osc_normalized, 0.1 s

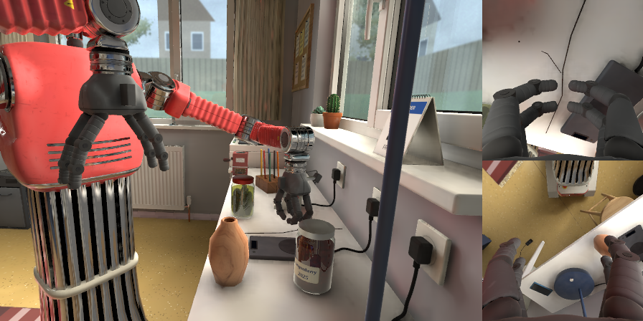R 440 -96 253, 0 0 -100, 0 100 0, 126, tips 18 -74 147, 18 74 147, -18 74 147, -18 -74 147. L 517 360 34, 0 0 -100, 88 -47 0, 14, tips 18 15 131, 18 -15 131, -18 -15 131, -18 15 131. Camera 877 -310 363, -62 76 -20, 77 64 2

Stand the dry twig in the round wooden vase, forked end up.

[0.000, 0.000, 0.000, 0.000, 0.000, 0.000, -1.00, 0.000, 0.000, 0.000, 0.000, 0.000, 0.000, 0.000, 0.000, 0.000, 0.000, 0.000, 0.000, 0.001, -0.001, -0.009, 0.000, 0.000, 0.000, 0.77, 0.000, 0.000, 0.000, 0.000, 0.000, 0.000, 0.000, 0.000, 0.000, 0.000, 0.000, 0.000]
